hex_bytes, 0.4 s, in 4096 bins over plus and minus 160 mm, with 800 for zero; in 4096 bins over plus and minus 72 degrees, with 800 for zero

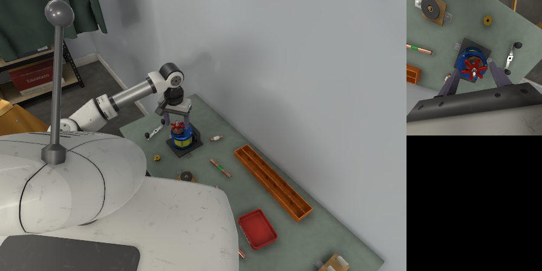R -110 690 688, -1 100 0, -96 -1 29, 68. Camera 826, -1 74 67, 100 1 0

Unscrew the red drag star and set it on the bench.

8048038068008028419A7
